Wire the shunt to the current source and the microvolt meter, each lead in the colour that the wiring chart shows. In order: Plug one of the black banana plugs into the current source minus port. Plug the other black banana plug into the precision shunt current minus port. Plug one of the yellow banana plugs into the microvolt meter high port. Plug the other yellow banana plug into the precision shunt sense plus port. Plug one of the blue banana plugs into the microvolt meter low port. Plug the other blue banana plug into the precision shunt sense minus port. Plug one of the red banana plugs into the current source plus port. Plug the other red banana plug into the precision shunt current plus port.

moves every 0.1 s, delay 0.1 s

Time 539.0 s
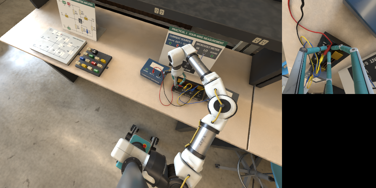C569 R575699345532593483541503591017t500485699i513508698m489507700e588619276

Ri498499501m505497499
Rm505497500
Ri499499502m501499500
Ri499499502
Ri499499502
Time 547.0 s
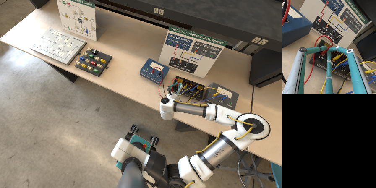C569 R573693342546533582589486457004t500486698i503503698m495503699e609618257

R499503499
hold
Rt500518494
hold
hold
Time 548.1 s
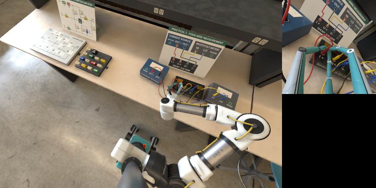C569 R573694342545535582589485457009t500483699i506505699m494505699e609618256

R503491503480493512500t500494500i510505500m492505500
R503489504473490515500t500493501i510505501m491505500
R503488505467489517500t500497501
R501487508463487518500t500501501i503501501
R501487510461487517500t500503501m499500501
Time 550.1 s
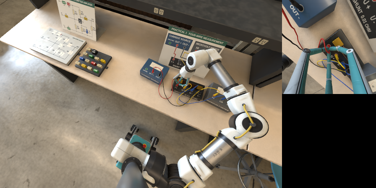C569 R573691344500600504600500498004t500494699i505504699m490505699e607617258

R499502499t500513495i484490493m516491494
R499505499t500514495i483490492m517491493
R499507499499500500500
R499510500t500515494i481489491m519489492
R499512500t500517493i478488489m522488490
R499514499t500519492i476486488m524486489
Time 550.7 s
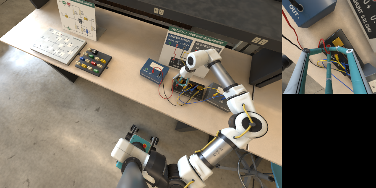C569 R573691345500600504600500498001t500495699i504502699m491505698e607617259

hold
R500512499
hold
hold
R500504499
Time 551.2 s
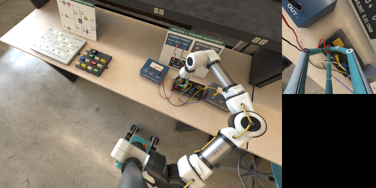C569 R573693345500600504600500498000t500496698i504503699m491505698e607618260

R500499499
R499497499
R499496498
R499496498
hold
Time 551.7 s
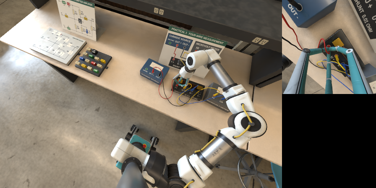C569 R573692344500600503600500498000t500496698i504502699m491504698e607618259

hold
Rt500516493i479488489m523488490
Rt500507497i489494495m514493495
Rt500497500i501501499m504499499
Rt500494501i505504501m500501501
Rt500495501i505504501
Ri504503501
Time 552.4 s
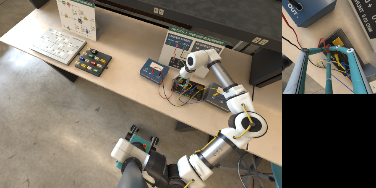C569 R573692344500600503600500498004t500492699i506503699m491505699e607618258

R498495500t500494500i506503500m495503500
R498487499t500491500i508504500m492505500e498495499
R497474498e495487497
R496462495e495483494
R493452490
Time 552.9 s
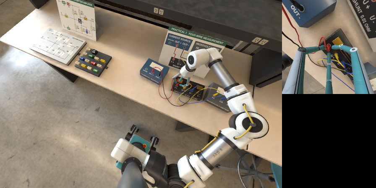C569 R572688343500600503600500498026t500480699i517509700m483510700e606615258

R489444482
R483443471
R477448460
R474459454e505478472
R474471453e507483472
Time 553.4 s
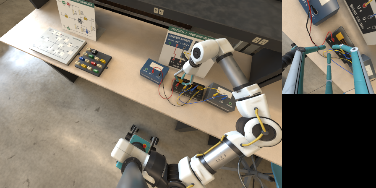C569 R568666335500600504600500498028t500480699i518510700m482510700e605605252

R477482458e507488476
R481490467
R486494477
hold
hold
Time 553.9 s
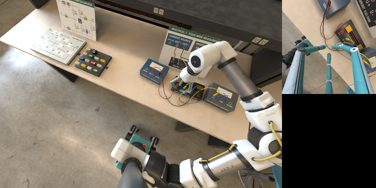C569 R559658319500600504600500498028t500480699i518510700m482510700e607599242

hold
hold
hold
hold
hold
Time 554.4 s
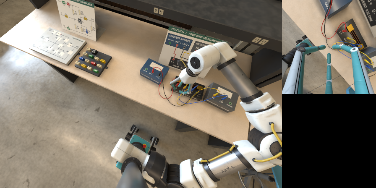C569 R558658317500600503600500498028t500480699i518510700m482510700e607599242

hold
hold
hold
hold
hold
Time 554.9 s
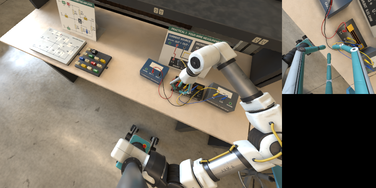C569 R558658317500600503600500498028t500480699i518510700m482510700e607599242

done
